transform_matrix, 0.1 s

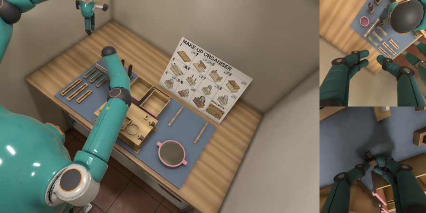R 582 24 32, 3 -26 -96, 94 -31 11, 8, tips 0 -13 146, 12 15 147, -12 9 147. L 580 201 325, 0 1 -100, -78 -63 0, 16, tips 0 17 145, 12 -16 146, -12 -16 146. Base. Camera 21 -417 1020, 52 17 -84, 55 -81 17
right matrix: 0.326 0.945 0.028 0.582 0.914 -0.308 -0.262 0.024 -0.239 0.111 -0.965 0.032; gripper: 0.008; thumb: 0.000 -0.013 0.146; index: 0.012 0.015 0.147; middle: -0.012 0.009 0.147
left matrix: 0.631 -0.776 -0.001 0.580 -0.776 -0.631 0.007 0.201 -0.006 -0.004 -1.000 0.325; gripper: 0.016; thumb: 0.000 0.017 0.145; index: 0.012 -0.016 0.146; middle: -0.012 -0.016 0.146
base: 0.000 0.000 0.000

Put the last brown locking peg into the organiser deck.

right matrix: 0.326 0.945 0.028 0.582 0.914 -0.308 -0.262 0.023 -0.239 0.111 -0.965 0.032; gripper: 0.005; thumb: 0.000 -0.012 0.145; index: 0.012 0.013 0.146; middle: -0.012 0.005 0.146
left thumb: 0.000 0.016 0.145; index: 0.012 -0.015 0.146
